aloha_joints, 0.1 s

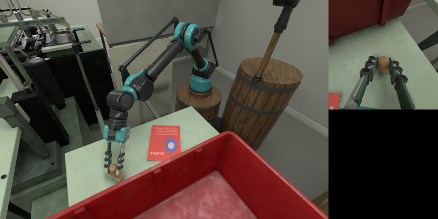R joints -72 44 105 18 55 -30, 439 875 75, -6 62 -78, 99 10 0, 28. Camera 166 1107 636, 22 -71 -66, -96 -29 -1
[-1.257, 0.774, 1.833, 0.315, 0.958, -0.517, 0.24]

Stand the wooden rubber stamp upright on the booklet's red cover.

[-1.265, 0.684, 1.850, 0.316, 0.959, -0.517, 0.00]
